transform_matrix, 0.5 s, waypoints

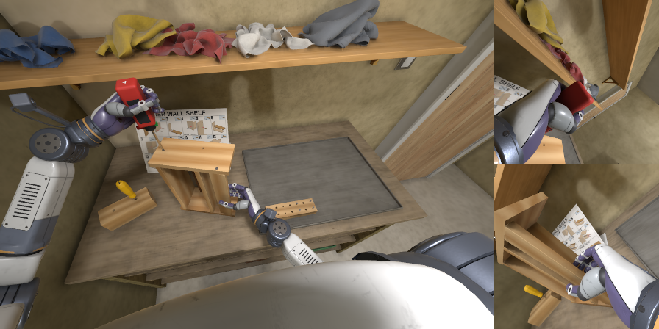R 435 -12 166, 37 92 -8, 93 -38 0, 38, tips 15 20 125, 21 73 125, 4 73 125, -13 75 122, -28 76 109. L 534 102 505, -24 -96 12, -97 23 -11, 0, tips 19 -40 119, 21 -53 120, 6 -43 118, -11 -42 111, -27 -61 110. Base. Head -14 52. Camera 121 -19 737, 60 -15 -79, -24 -97 0
right matrix: 0.031 0.927 0.374 0.435 0.076 -0.375 0.924 -0.012 0.997 0.000 -0.082 0.166; gripper: 0.038; thumb: 0.015 0.020 0.125; index: 0.021 0.073 0.125; middle: 0.004 0.073 0.125; ring: -0.013 0.075 0.122; little: -0.028 0.076 0.109
left matrix: -0.080 -0.967 -0.241 0.534 0.141 0.228 -0.963 0.102 0.987 -0.111 0.118 0.505; gripper: 0.000; thumb: 0.019 -0.040 0.119; index: 0.021 -0.053 0.120; middle: 0.006 -0.043 0.118; ring: -0.011 -0.042 0.111; little: -0.027 -0.061 0.110
base: 0.000 0.000 0.000
head: -0.243 0.908

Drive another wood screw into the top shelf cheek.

right matrix: 0.036 0.927 0.374 0.435 0.076 -0.375 0.924 -0.012 0.996 -0.005 -0.084 0.166; gripper: 0.026; thumb: 0.015 0.026 0.125; index: 0.021 0.068 0.125; middle: 0.004 0.068 0.125; ring: -0.013 0.069 0.122; little: -0.028 0.071 0.109
left matrix: -0.063 -0.967 -0.247 0.535 0.146 0.236 -0.961 0.102 0.987 -0.097 0.126 0.499; thumb: 0.020 -0.079 0.094; index: 0.020 -0.034 0.112; middle: 0.005 -0.040 0.117; ring: -0.011 -0.041 0.110; little: -0.023 -0.057 0.109
head: -0.241 0.908
